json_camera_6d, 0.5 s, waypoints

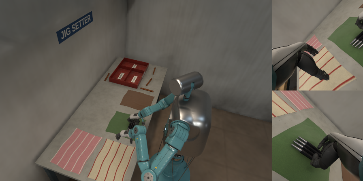R -25 295 1568, -7 75 66, -93 -28 23, 12, tips 17 28 106, 18 67 108, 6 43 74. L -82 371 1321, -6 75 66, 94 27 -22, 86, tips 15 2 125, 21 -97 126, 4 -100 125. Base. Camera 1292, 6 -75 -66
{"right": {"position": [-0.025, 0.295, 1.568], "rotation": [-0.361, 0.596, -0.718, -0.930, -0.284, 0.232], "gripper": 0.012, "thumb": [0.017, 0.028, 0.106], "index": [0.018, 0.067, 0.108], "middle": [0.006, 0.043, 0.074]}, "left": {"position": [-0.082, 0.371, 1.321], "rotation": [0.345, -0.602, 0.720, 0.936, 0.272, -0.221], "gripper": 0.086, "thumb": [0.015, 0.002, 0.125], "index": [0.021, -0.097, 0.126], "middle": [0.004, -0.100, 0.125]}, "base": [0.000, 0.000, 0.000]}

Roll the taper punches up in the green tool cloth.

{"right": {"position": [-0.010, 0.273, 1.567], "rotation": [-0.316, 0.610, -0.727, -0.947, -0.256, 0.197], "gripper": 0.016, "thumb": [0.017, 0.026, 0.106], "index": [0.017, 0.068, 0.108], "middle": [0.006, 0.044, 0.074]}, "left": {"position": [-0.055, 0.365, 1.371], "rotation": [0.380, -0.591, 0.711, 0.923, 0.296, -0.247], "gripper": 0.065, "thumb": [0.015, -0.008, 0.125], "index": [0.021, -0.087, 0.125], "middle": [0.004, -0.086, 0.125]}, "base": [0.000, 0.000, 0.000]}
